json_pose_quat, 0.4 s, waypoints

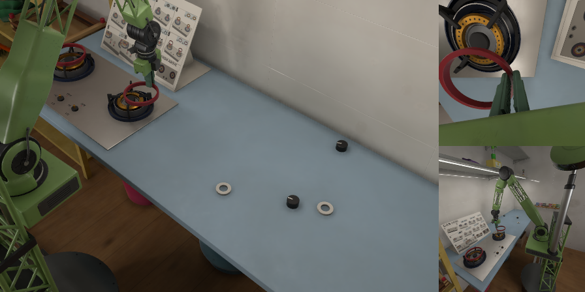R 646 3 964, 0 0 -100, 98 17 0, 7. Base. Camera -359 -1096 2077, 57 44 -70, 61 -79 0
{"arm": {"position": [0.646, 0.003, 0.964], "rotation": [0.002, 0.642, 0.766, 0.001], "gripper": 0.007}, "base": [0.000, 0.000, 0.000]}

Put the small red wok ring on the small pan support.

{"arm": {"position": [0.645, 0.002, 0.965], "rotation": [0.000, 0.643, 0.766, 0.000], "gripper": 0.000}, "base": [0.001, 0.010, 0.102]}
